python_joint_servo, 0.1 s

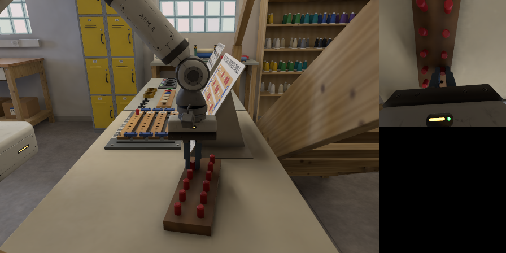R joints -5 44 96 0 40 95, 631 55 38, 0 1 -100, -100 0 0, 13. Torso joints 536. Camera 636 -512 348, -2 94 -35, 100 2 -1
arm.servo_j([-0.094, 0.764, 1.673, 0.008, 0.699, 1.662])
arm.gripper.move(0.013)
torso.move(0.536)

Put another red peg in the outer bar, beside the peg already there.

arm.servo_j([-0.094, 0.743, 1.673, 0.008, 0.719, 1.662])
arm.gripper.move(0.000)
